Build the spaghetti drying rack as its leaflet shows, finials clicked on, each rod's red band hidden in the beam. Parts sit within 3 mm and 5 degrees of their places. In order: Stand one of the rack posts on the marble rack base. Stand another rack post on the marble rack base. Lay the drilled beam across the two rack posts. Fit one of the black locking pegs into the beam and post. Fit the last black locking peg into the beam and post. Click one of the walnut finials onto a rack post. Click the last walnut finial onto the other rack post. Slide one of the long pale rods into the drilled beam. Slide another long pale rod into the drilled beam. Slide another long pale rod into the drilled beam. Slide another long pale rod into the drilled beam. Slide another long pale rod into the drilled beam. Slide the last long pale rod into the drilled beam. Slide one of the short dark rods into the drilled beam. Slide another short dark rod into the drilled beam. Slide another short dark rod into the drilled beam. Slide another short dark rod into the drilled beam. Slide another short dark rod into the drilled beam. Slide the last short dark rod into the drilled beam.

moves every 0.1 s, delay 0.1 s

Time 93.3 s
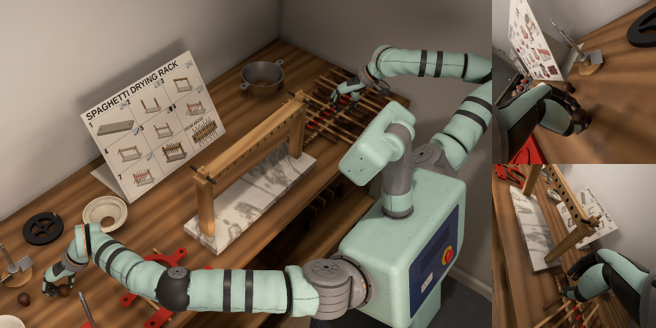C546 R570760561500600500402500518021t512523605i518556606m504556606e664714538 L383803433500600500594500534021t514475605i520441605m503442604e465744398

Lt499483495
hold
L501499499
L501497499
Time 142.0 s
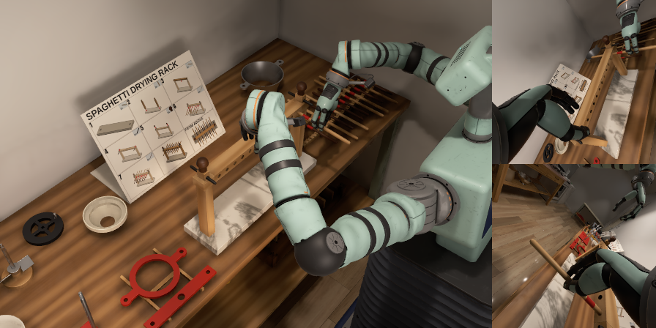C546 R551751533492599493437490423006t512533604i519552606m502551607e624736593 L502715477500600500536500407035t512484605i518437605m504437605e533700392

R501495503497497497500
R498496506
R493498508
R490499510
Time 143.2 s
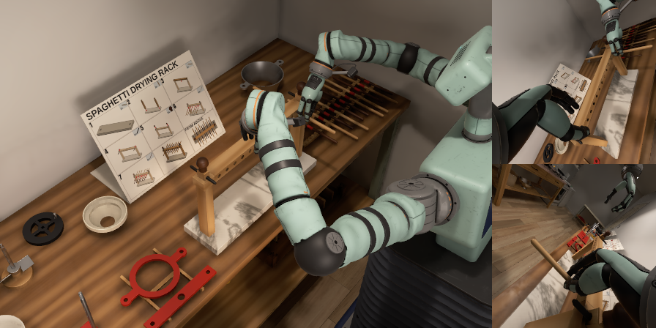C546 R542750542495599490439490422006t512534604i519552607m502551607e619735591 L502715477500600500536500407035t512484605i518437605m504437605e533700392

hold
Rt499502499i500498499m500497499
Rt500501500i500499500m500499500
Rt500499500i500501500m500501500
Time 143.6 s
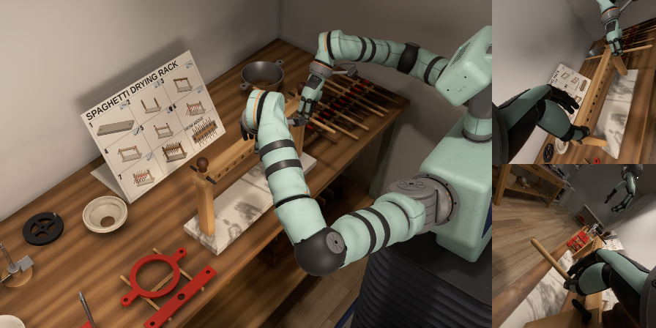C546 R542750542495599490439490422006t512533604i519552606m502551607e619735591 L502715477500600500536500407035t512484605i518437605m504437605e533700392

Ri500502500m500502500
Rt500499500i500502500m500502500
Rt500498500i500503500m500503500
Rt500494500i500505500m500505499
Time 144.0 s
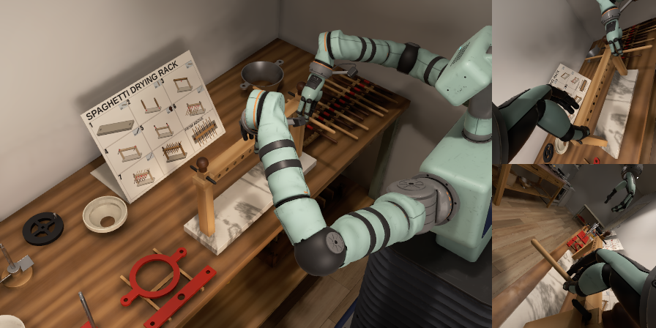C546 R542750542495599491439490422010t512532605i519555607m502553607e619735591 L502715477500600500536500407035t512484605i518437605m504437605e533700392

Rt500494500i499501500m501502499
Rt500495500i499499499m501500499
Ri499497499m501498499
R501497500i500498499
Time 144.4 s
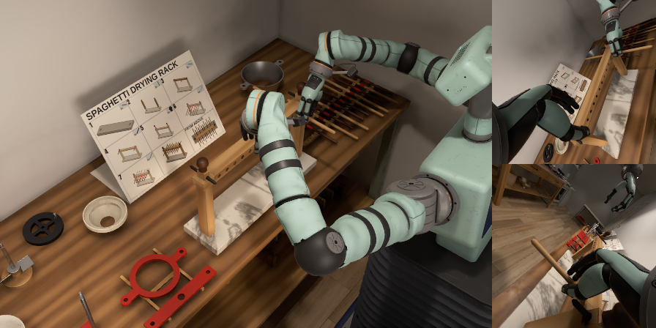C546 R542750542495599490439490422018t512526605i518556606m503556606e619735591 L502715477500600500536500407035t512484605i518437605m504437605e533700392

R501488500
R503479501
R507476503
R511477506
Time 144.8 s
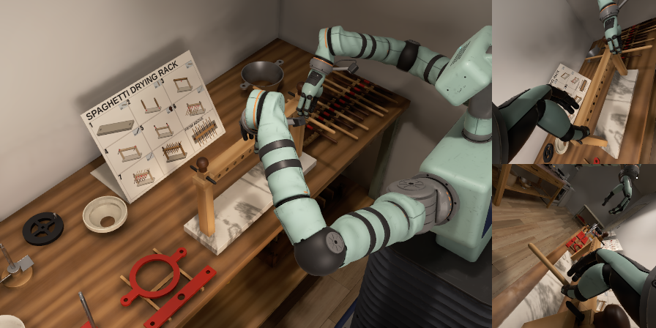C546 R542744542495599491439490422017t512525605i518554605m503555606e619730591 L502715477500600500536500407035t512484605i518437605m504437605e533700392

R520481514500501500500
R527488521500501500500
R529497527500501500500
R528505531
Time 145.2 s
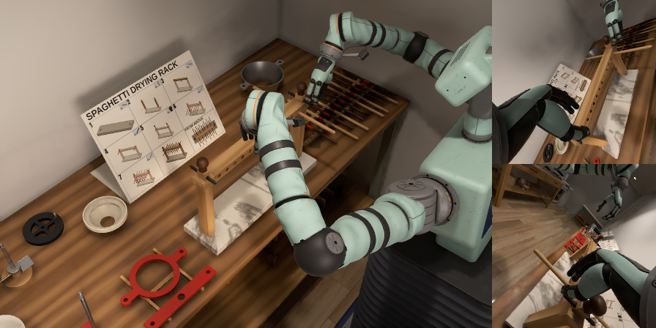C546 R551738549494599491438489422017t512525605i518554605m503555606e629728597 L502715477500600500536500407035t512484605i518437605m504437605e533700392

R524517537500501500500
R520526543
R515533546
R511537546501501500500
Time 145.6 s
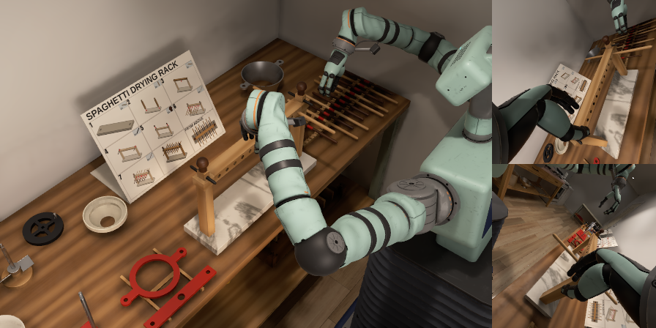C546 R560747566494599491437489423017t512525605i518554605m503555606e642735601 L503715477500600500536500407035t512484605i518437605m504437605e533700392

R509540546
R507542545501501500500
R506543542501502500500
R505545539
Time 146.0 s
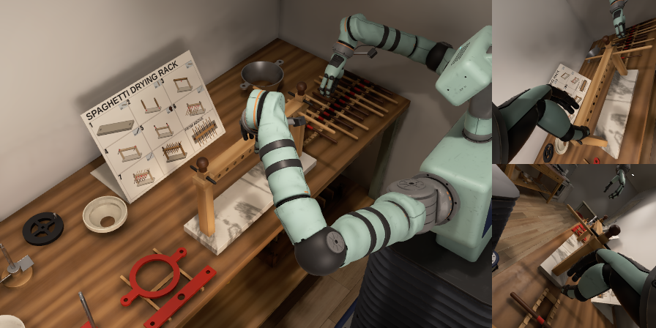C546 R563765586493599491436489424017t512525605i518554605m503555606e648744601 L503715477500600500536500407035t512484605i518437605m504437605e533700392

R504547534
R503548528501501500500
R502545520
R501541512502502500500
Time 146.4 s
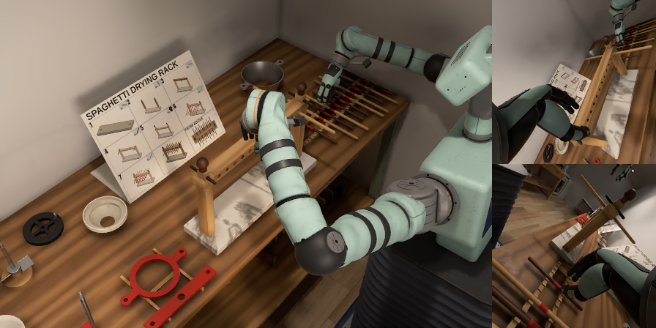C546 R564786601493599491435489425017t512525605i518554605m503555606e647753598 L503715477500600500536500407035t512484605i518437605m504437605e533700392

R501531506
R501519502
R501508500
R501501500
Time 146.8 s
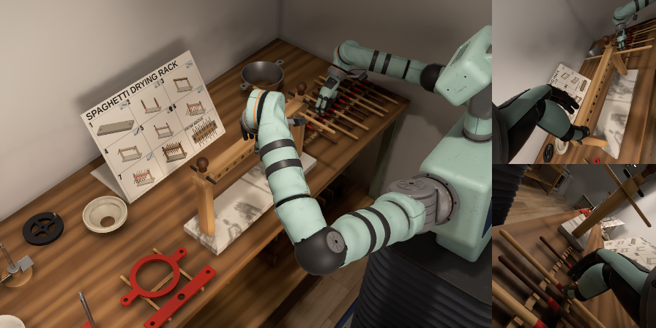C546 R564799603493599492434490426017t512525605i518554605m503555606e646757596 L503715477500600500536500407035t512484605i518437605m504437605e533700392

hold
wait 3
R500498499
hold
hold
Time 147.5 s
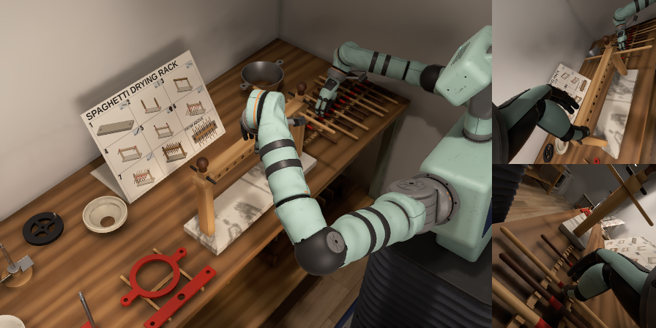C546 R564799603493600493434490426017t512525605i518554605m503555606e646757596 L503715477500600500536500407035t512484605i518437605m504437605e533700392

hold
R500506499499500501500
R500513498
R501514498
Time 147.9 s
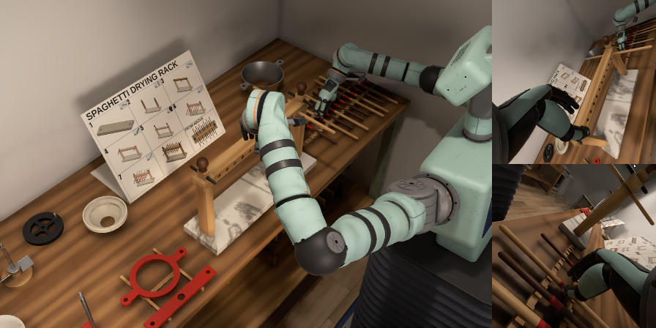C546 R563802603492599492434489426017t512525605i518554605m503555606e645759595 L503715477500600500536500407035t512484605i518437605m504437605e533700392

R501511500
R501506500500499500500
R501501499
R501499499500500500500
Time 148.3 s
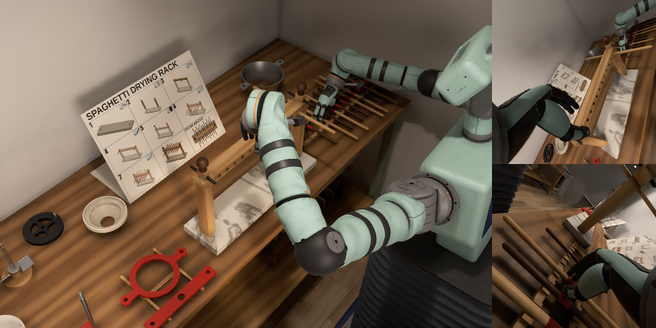C546 R563805603493599492434489425017t512525605i518554605m503555606e645760594 L503715477500600500536500407035t512484605i518437605m504437605e533700392

hold
Rt501504500i500497500m500497500
Rt501505500
Rt501505500m500497500
Rt501506499i500497500m500497500
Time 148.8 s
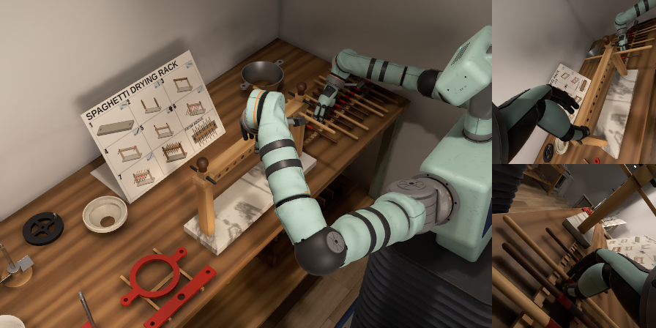C546 R563806603493599492434489426010t513529605i518552605m503552606e645760594 L503715477500600500536500407035t512484605i518437605m504437605e533700392

Rt501507499i500497500m500497500
Rt501507499m500497500
Rt500508498i500497500m500497500
Rt500509498
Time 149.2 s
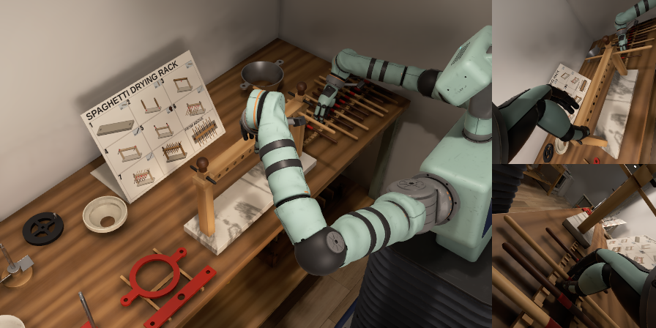C546 R563805603493599492434489426007t513532605i518551606m503551606e645760594 L503715477500600500536500407035t512484605i518437605m504437605e533700392

Rt500509497i501497500m500496499
Rt499510497
hold
Rt499510497
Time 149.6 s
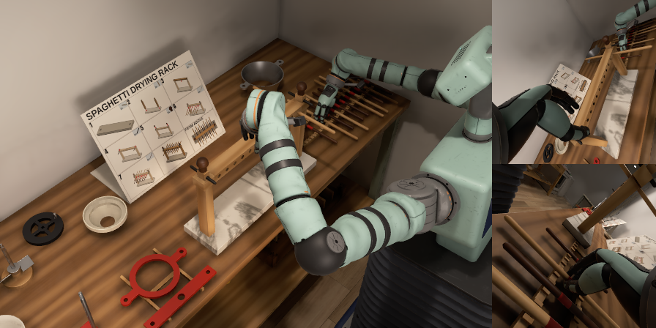C546 R563805603493599492434489426006t513533605i519551607m503551607e645760594 L503715477500600500536500407035t512484605i518437605m504437605e533700392

hold
R501497499
R501490499
R501482499
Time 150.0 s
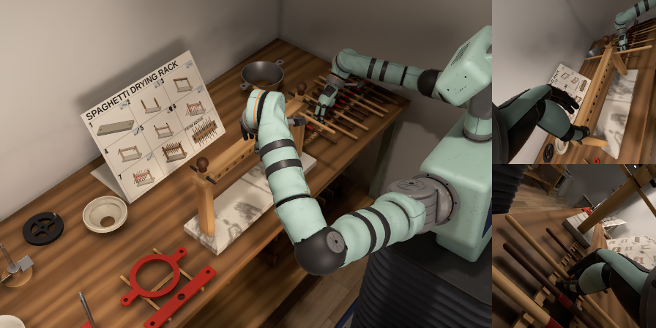C546 R563804603493599492434489426005t512533605i519551607m503551607e645760594 L503715477500600500536500407035t512484605i518437605m504437605e533700392

R500476495
R499473489
R497469480
R497464472
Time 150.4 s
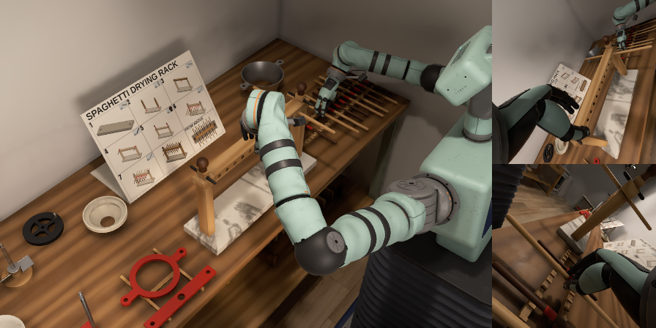C546 R562793598493599492434489426005t512533605i519551607m503551607e647756596 L503715477500600500536500407035t512484605i518437605m504437605e533700392

R499463467
R500463464
R502463462499499500500
R505463462
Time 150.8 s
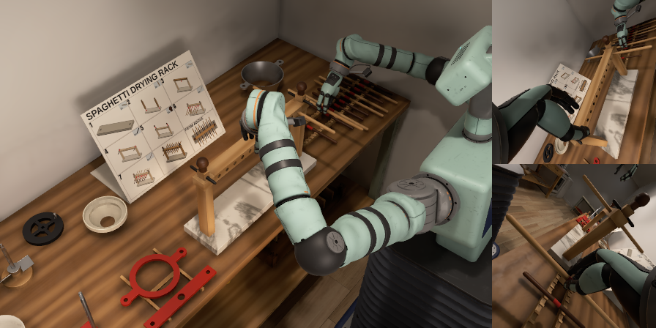C546 R562777583493599492434489425005t512534605i519551607m503551607e649751599 L503715477500600500536500407035t512484605i518437605m504437605e533700392

R508464462
R510465462
R512466462500499500500
R513466461
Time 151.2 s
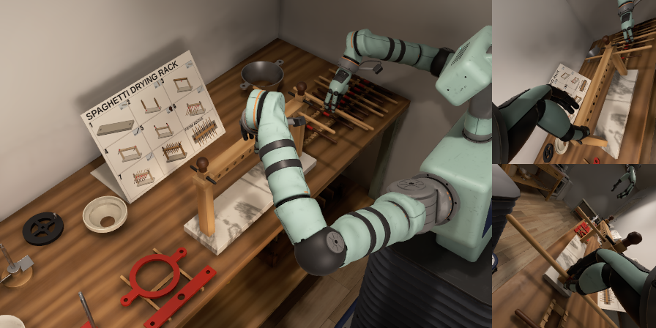C546 R566762566493599493435490425005t512534605i519551607m503551607e650744601 L503715477500600500536500407035t512484605i518437605m504437605e533700392

R514467461
R514468460
R514469460499499500500e490485501
R514470459
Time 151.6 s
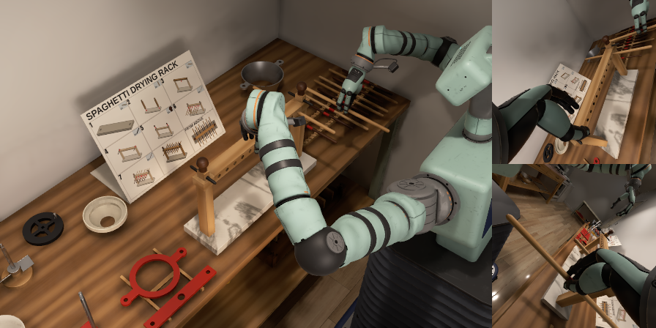C546 R572749549493599493435490425005t512534605i519551607m503551607e648736603 L503715477500600500536500407035t512484605i518437605m504437605e533700392

R513473458
R511477458
R508481460499499501500
R505487461
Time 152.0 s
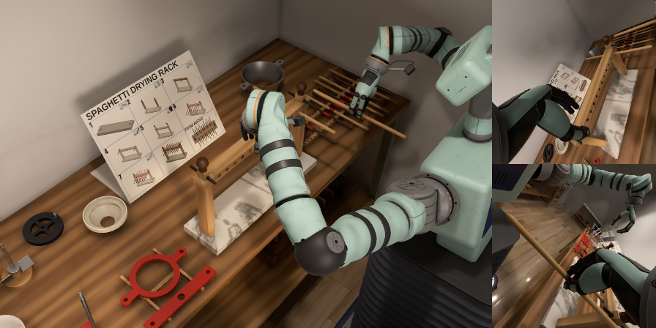C546 R577739531492599493436490424005t512534605i519551607m503551607e640727601 L503715477500600500536500407035t512484605i518437605m504437605e533700392

R500494463
R494500465
R489506467
R485511469e467509483
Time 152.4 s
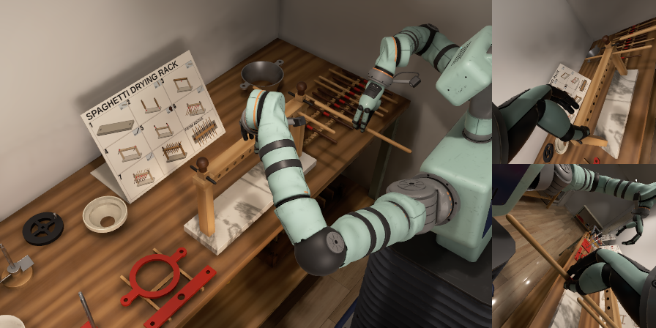C546 R574739516492599493436490424005t512534605i519551607m503551607e627723596 L502715477500600500536500407035t512484605i518437605m504437605e533700392

R481516474
R478518480
R478516488
R480513494500499501500
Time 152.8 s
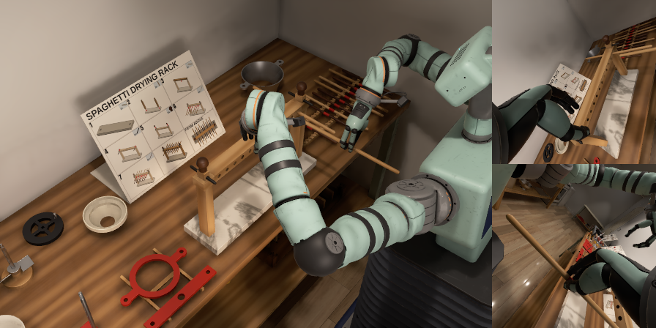C546 R565747506493599493436490424005t512534605i519552607m503551607e616729589 L502715477500600500536500407035t512484605i518437605m504437605e533700392

R484508500
R489504504
R495501504
hold
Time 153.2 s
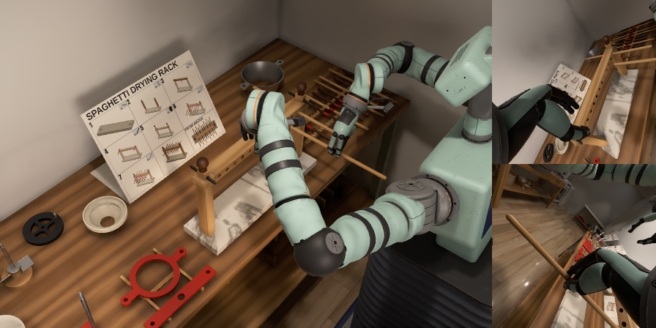C546 R559750507492599492437489423005t512534605i519551607m503551607e614732587 L502715477500600500536500407035t512484605i518437605m504437605e533700392

hold
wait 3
R502499501
hold
hold
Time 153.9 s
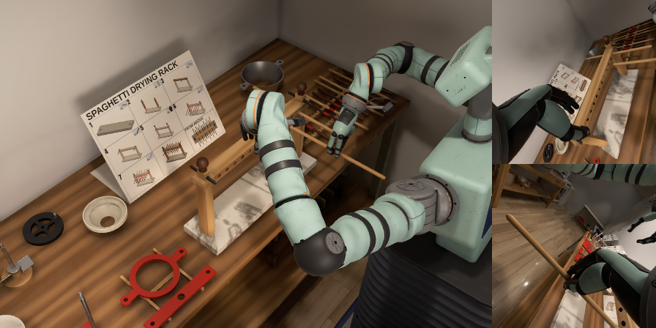C546 R559750507492599492437489423005t512534605i519551607m503551607e614732587 L502715477500600500536500407035t512484605i518437605m504437605e533700392

hold
R498498504
R495498509
R493499510
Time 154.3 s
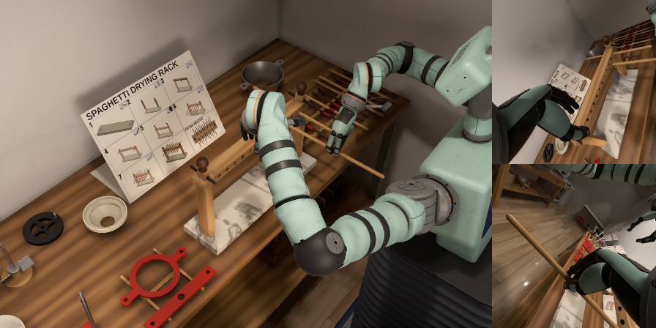C546 R558750509492599492437489423005t512534605i519551607m503551607e615732588 L502715477500600500536500407035t512484605i518437605m504437605e533700392

R493499509
R494498507
R496498506
R496498505
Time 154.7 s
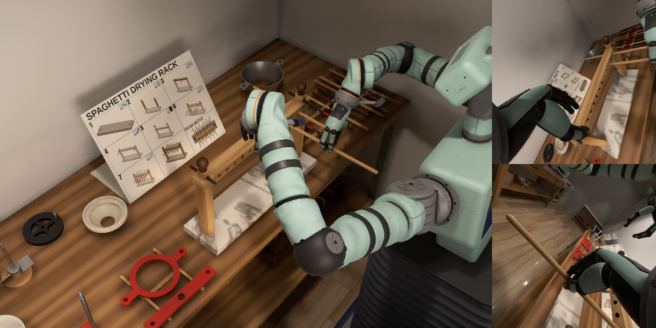C546 R554750512492599492437489423005t512534605i519551607m503551607e615732588 L502715477500600500536500407035t512484605i518437605m504437605e533700392

R497499504
R499499502
hold
hold
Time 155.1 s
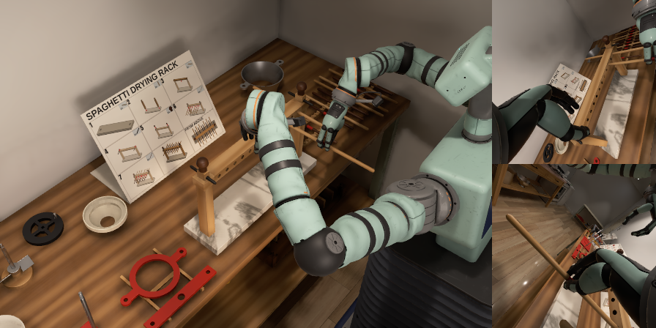C546 R553750513492599492437489423005t512534605i519551607m503551607e615732588 L502715477500600500536500407035t512484605i518437605m504437605e533700392

R496498504500501500500
R490498509
R486499513
R482499517e497506496
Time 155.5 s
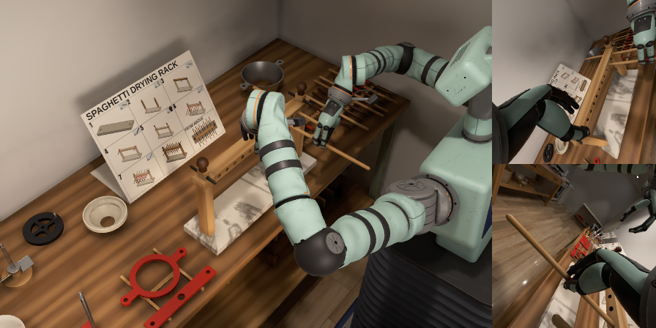C546 R549750516492599492436489424005t512534605i519552607m503551607e614733587 L502715477500600500536500407035t512484605i518437605m504437605e533700392

R478499520
R477499522
R477498522
R479498520
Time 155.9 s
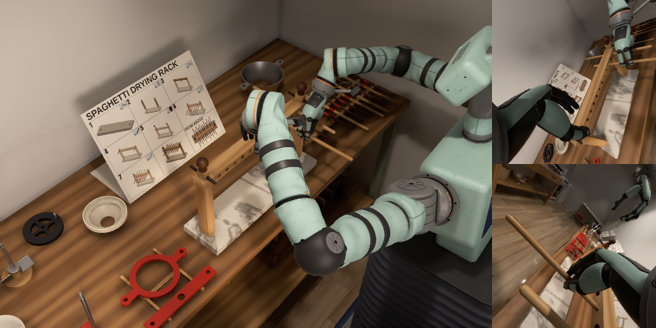C546 R538750526493599492436489424005t512534605i519552607m503551607e612734585 L502715477500600500536500407035t512484605i518437605m504437605e533700392

R485499515
R491499510
R496498505
hold
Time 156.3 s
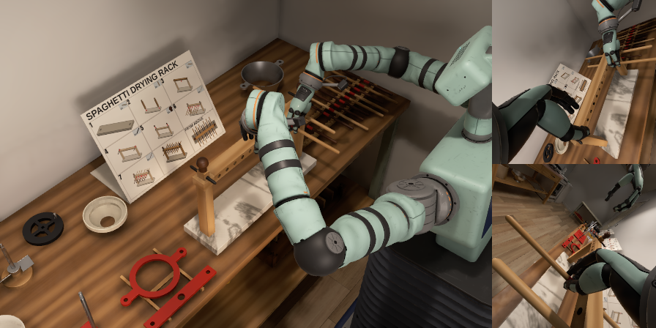C546 R533750530493599492436489424005t512534605i519552607m503551607e610733583 L502715477500600500536500407035t512484605i518437605m504437605e533700392

hold
hold
Rt499502499i500498499m500498499
Rt501500500i500499500m500499500
Rt500499500i500501500m500501500
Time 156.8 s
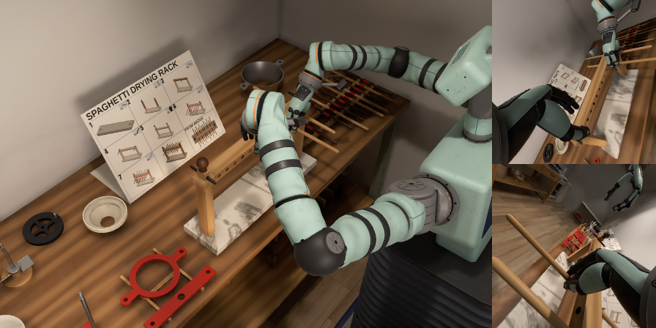C546 R532750530492599493436489424006t512533605i519552607m503551607e610733583 L502715477500600500536500407035t512484605i518437605m504437605e533700392

Rt500499500i500502500m500502500
Rt500498500i500503500m500503500
Rt500498500i500503500m500503500
Rt500493500i499504499m500505499
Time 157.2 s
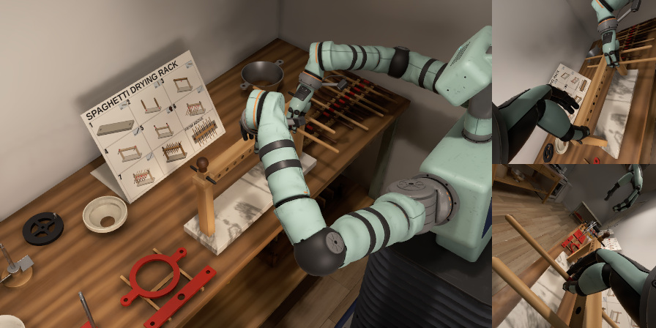C546 R532750530492599493436489424011t512531605i520554607m503554607e610733583 L502715477500600500536500407035t512484605i518437605m504437605e533700392

Ri499502499m500501499
Ri499500499m500499498
hold
Ri499498499
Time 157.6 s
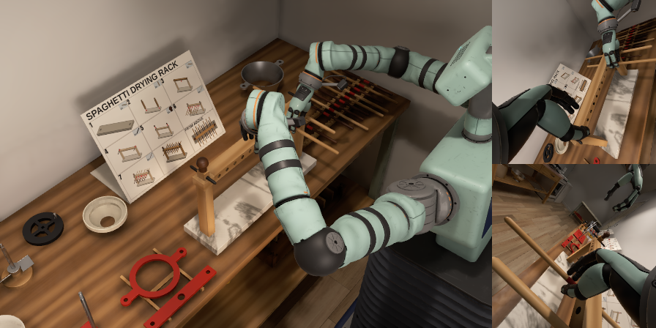C546 R532750530492599493436489424018t512524605i518556606m503555605e610733583 L502715477500600500536500407035t512484605i518437605m504437605e533700392

hold
R505499497
R510499492
R515499487
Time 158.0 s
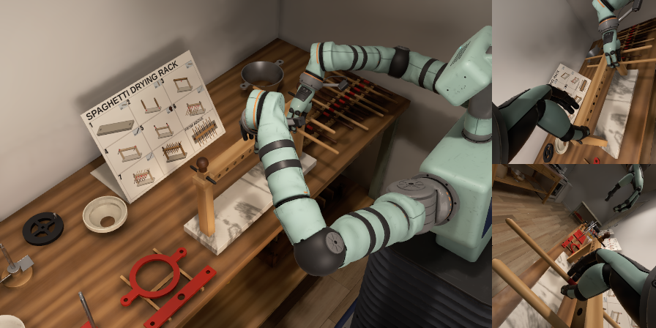C546 R534750529492599492436489424018t512524605i518554605m503555605e611733584 L502715477500600500536500407035t512484605i518437605m504437605e533700392

R518499484
R517500484
R513500488
R508499493
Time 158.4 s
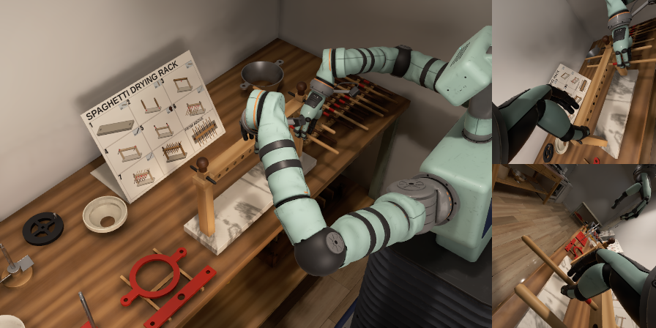C546 R541751522492599493436489424018t512524605i518554605m503555605e613734585 L503715477500600500536500407035t512484605i518437605m504437605e533700392

hold
R502498500
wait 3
R502498500
hold
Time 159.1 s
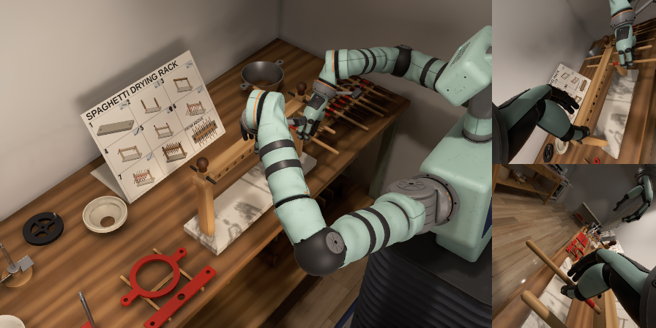C546 R541750522492599493436489424018t512524605i518554605m503555605e613734586 L502715477500600500536500407035t512484605i518437605m504437605e533700392

hold
Rt500504500i501498500m500497500
Rt501506499
Rt501506499i500498500
Rt501506499i500498500m500497500
Rt501505499i500498500
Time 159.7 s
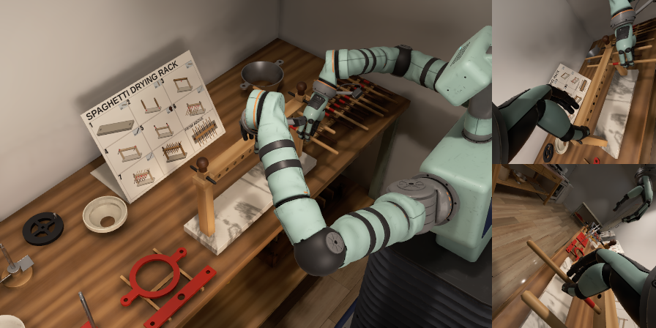C546 R541750522492599493436489424010t513530604i518552605m503552605e613734586 L502715477500600500536500407035t512484605i518437605m504437605e533700392

Rt500505499i500498500m500497500
Rt500505499i500498500m501497500
Rt499506499
Rm501497500
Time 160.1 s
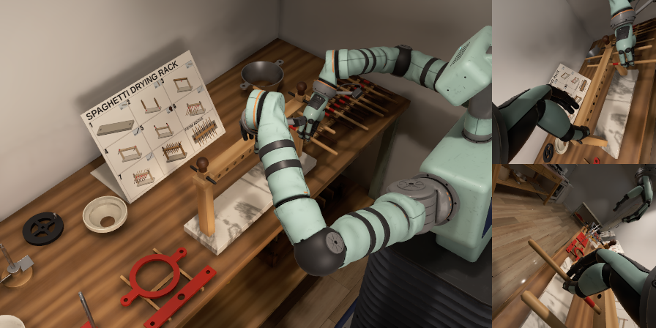C546 R541750522492599493436489424007t513532604i518552605m503551606e613733586 L502715477500600500536500407035t512484605i518437605m504437605e533700392

Rt499507498
Rt499508498
Rt499508497
hold
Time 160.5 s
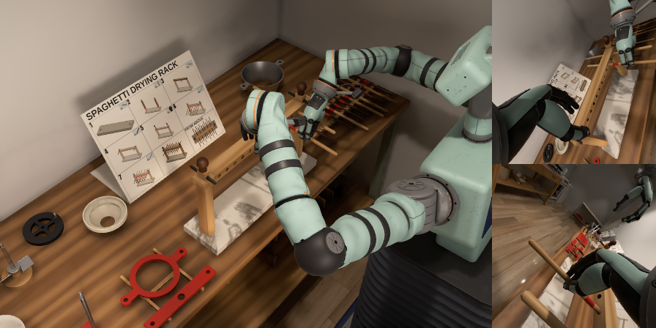C546 R541750522492599493436489424006t513533605i518552606m504551607e613733586 L502715477500600500536500407035t512484605i518437605m504437605e533700392

R502497501499499499500
R502495502498498498500
R498496505
R493498508
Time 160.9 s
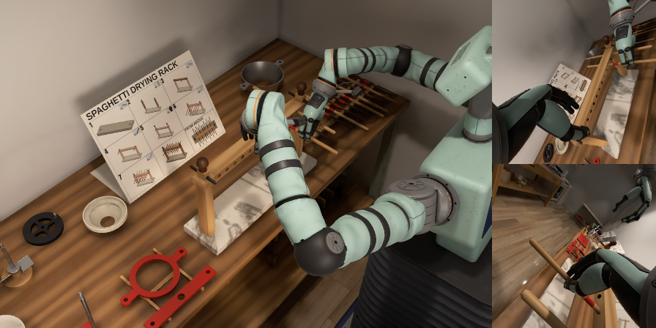C546 R541749522494599491437489423006t513534604i519553606m504552607e612733585 L502715477500600500536500407035t512484605i518437605m504437605e533700392

R490499510
R490499511
R490498511
R490498510
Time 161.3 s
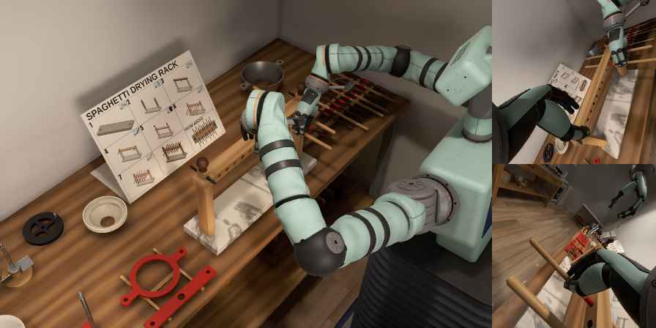C546 R536750527494599491437489423006t513534604i519553606m504552607e611733584 L502715477500600500536500407035t512484605i518437605m504437605e533700392

R491498509
R494498507
hold
R500499501
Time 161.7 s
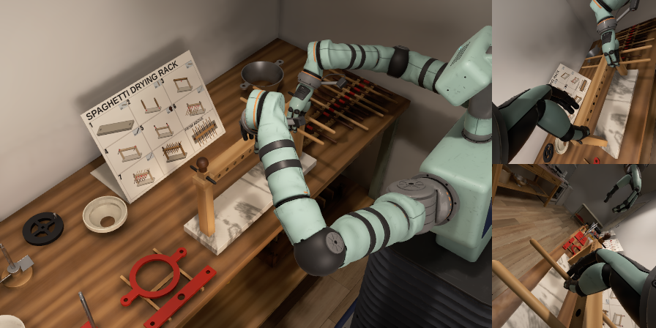C546 R532749530494599490437489423006t513534604i519553606m504552607e610732583 L502715477500600500536500407035t512484605i518437605m504437605e533700392

hold
hold
R502498500t499502499i500498499m500497499
Rt500501500i500499500m500499500
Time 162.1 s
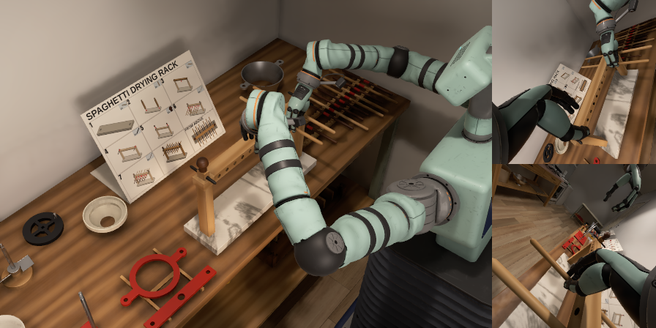C546 R532749530494599491437489423006t513534604i519553606m504552607e610733583 L502715477500600500536500407035t512484605i518437605m504437605e533700392

Rt500499500i500501500m500501500
Ri500502500m500502500
Rt500499500i500502500m500502500
Rt500498500i500503500m500503500
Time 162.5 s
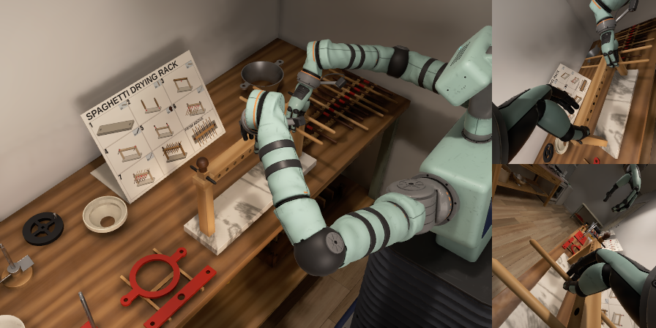C546 R532749530494599491437489423009t513532604i519554606m504553608e610732583 L502715477500600500536500407035t512484605i518437605m504437605e533700392

Rt500494500i500504500m500504499
Rt500494500i499501500m500502499
Rt500495500i499498499m500500498
Rt500497500m500498498
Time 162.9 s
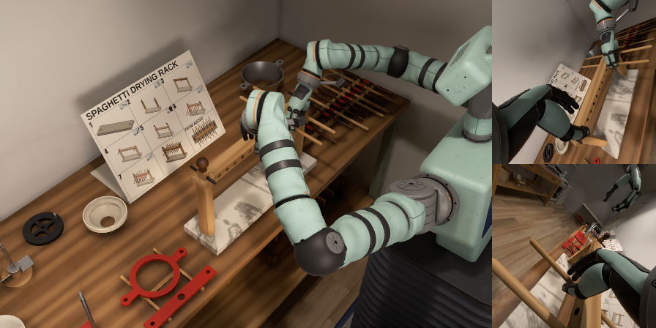C546 R532749530494599491437489423017t512527604i518557606m504556607e610732583 L502715477500600500536500407035t512484605i518437605m504437605e533700392

R502497500i500498500m500498499
R502489500
R502481501
R508480503
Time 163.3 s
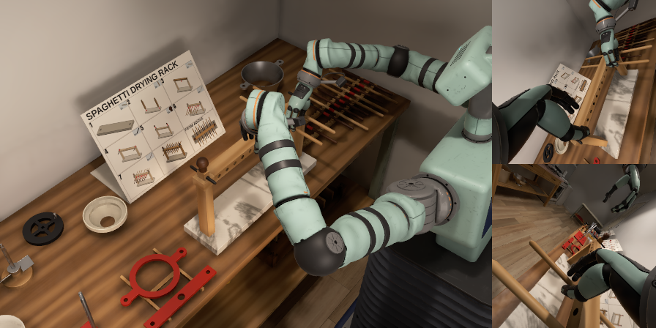C546 R532747530494599491437489423017t512525604i518555606m504554605e609730583 L502715477500600500536500407035t512484605i518437605m504437605e533700392

R517483507
R531488516
R543493525
R547499532
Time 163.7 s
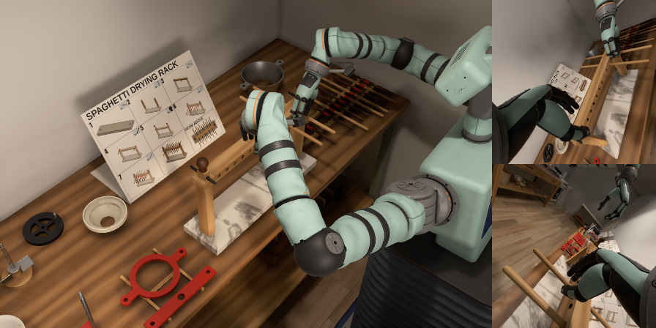C546 R541741535494599491437489423017t512525604i518554606m504554605e619728591 L502715477501600500536500407035t512484605i518437605m504437605e533700392

R545505535
R538510537e540514518
R530515538500500499500
R522522542
